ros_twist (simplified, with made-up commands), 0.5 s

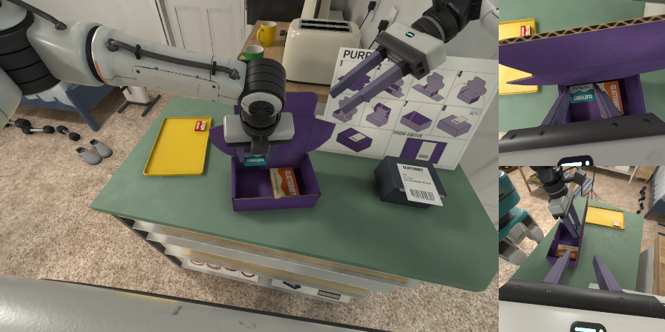R 573 -145 233, -21 67 -71, 97 24 -5, 55. L 486 40 103, 33 6 -94, 20 -98 1, 57. Base. Head 8 52. Camera 144 10 500, 61 8 -79, 13 -99 0

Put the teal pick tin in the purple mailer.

right_twist: {linear: {x: 0.000, y: 0.000, z: 0.000}, angular: {x: 0.00, y: 0.00, z: 0.00}}
right_gripper: {position: 0.055}
left_twist: {linear: {x: 0.000, y: 0.001, z: -0.105}, angular: {x: 0.00, y: 0.00, z: 0.00}}
left_gripper: {position: 0.047}
cmd_vel: {linear: {x: 0.000, y: 0.000}, angular: {z: 0.000}}
head: {pan: 0.00, tilt: 0.00}
